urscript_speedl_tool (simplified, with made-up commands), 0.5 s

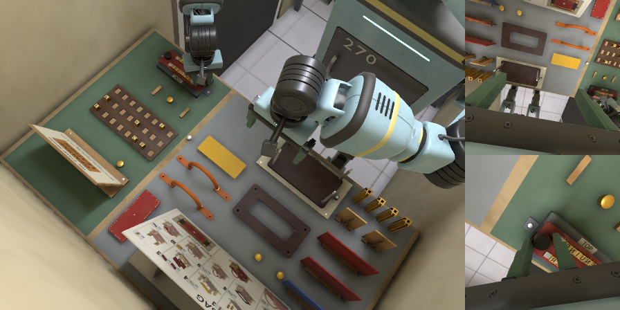R -4 1070 667, 0 100 -1, -98 0 -21, 33. L 148 717 315, 0 100 0, -77 0 64, 110. Base. Camera 1115, 8 93 36, 100 -9 0

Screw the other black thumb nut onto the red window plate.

right: speedl(in_tool([0.002, 0.001, -0.002, 0.00, 0.00, -2.03]), a=5)
right: rq_move(179)
left: speedl(in_tool([0.000, 0.000, 0.000, 0.00, 0.00, 0.00]), a=5)
left: rq_move(0)
set_base([0.000, 0.000, 0.000])
